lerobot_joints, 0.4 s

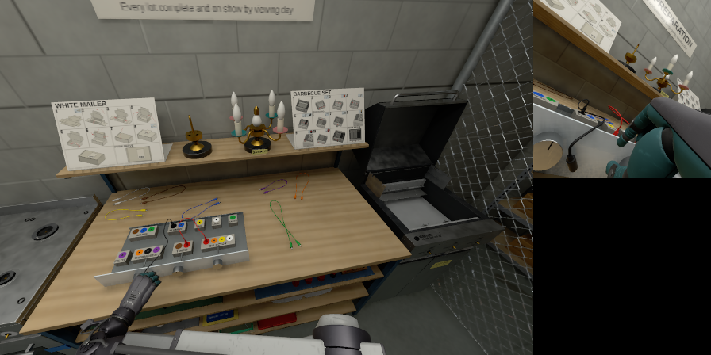R joints -70 74 130 -77 -87 116, 457 495 85, 64 -14 -76, 66 -40 63, 7, tips 15 29 122, 15 66 123, 6 36 87, -9 31 78, -19 32 71. Torso joints 692. Base. Camera 37 153 825, 77 -18 -61, -23 -97 0
{"j1.pos": -70.0, "j2.pos": 74.0, "j3.pos": 129.9, "j4.pos": -77.3, "j5.pos": -87.4, "j6.pos": 115.6, "grip.pos": 7, "thumb_x.pos": 14.9, "thumb_y.pos": 29.4, "thumb_z.pos": 121.5, "index_x.pos": 15.3, "index_y.pos": 66.4, "index_z.pos": 122.6, "middle_x.pos": 6.5, "middle_y.pos": 36.1, "middle_z.pos": 86.9, "ring_x.pos": -8.6, "ring_y.pos": 31.2, "ring_z.pos": 78.1, "little_x.pos": -18.6, "little_y.pos": 32.2, "little_z.pos": 70.7, "t1.pos": 692.4, "forward.pos": 0.0, "left.pos": 0.0, "turn_left.pos": 0.0}

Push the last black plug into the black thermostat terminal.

{"j1.pos": -70.0, "j2.pos": 73.5, "j3.pos": 140.1, "j4.pos": -77.2, "j5.pos": -87.8, "j6.pos": 116.2, "grip.pos": 8, "thumb_x.pos": 14.8, "thumb_y.pos": 29.5, "thumb_z.pos": 121.5, "index_x.pos": 15.3, "index_y.pos": 66.2, "index_z.pos": 122.7, "middle_x.pos": 6.5, "middle_y.pos": 36.0, "middle_z.pos": 86.9, "ring_x.pos": -8.7, "ring_y.pos": 31.1, "ring_z.pos": 77.9, "little_x.pos": -18.1, "little_y.pos": 32.1, "little_z.pos": 70.2, "t1.pos": 692.4, "forward.pos": 0.1, "left.pos": -0.1, "turn_left.pos": 0.0}
